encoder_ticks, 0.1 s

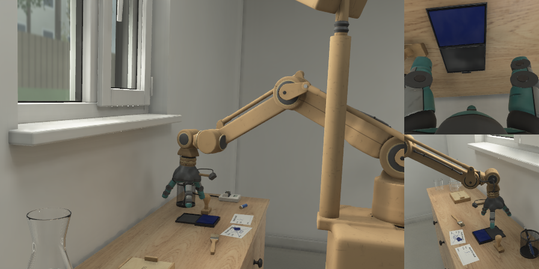R joints -70 64 121 1 88 -75, 273 682 92, -1 4 -100, -82 57 3, 133, tips 0 -80 120, 70 40 120, -70 40 120. Torso joints 130. Camera -1168 256 463, 96 25 -9, 25 -97 4
1251,2780,3428,2060,3047,1191,133,0,-80,120,70,40,120,-70,40,120,130

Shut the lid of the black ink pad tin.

1264,2802,3402,2063,3041,1128,133,0,-80,120,70,40,120,-70,40,120,130
